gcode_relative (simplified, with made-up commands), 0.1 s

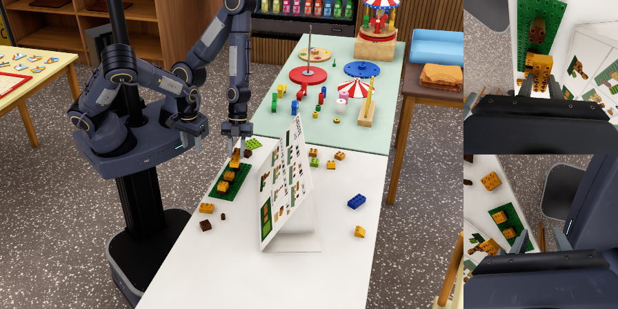R 239 80 157, 0 0 -100, -95 -31 0, 52. L 346 201 121, 26 -30 -92, 75 66 0, 31. Base. Camera 1469 -619 1118, -66 47 -58, 61 79 -5

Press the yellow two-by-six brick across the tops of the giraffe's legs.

T2 G91 G1 X2.5 Y-17.8 Z-7.2 A-0.1 B-0.4 C-2.1 S0.2
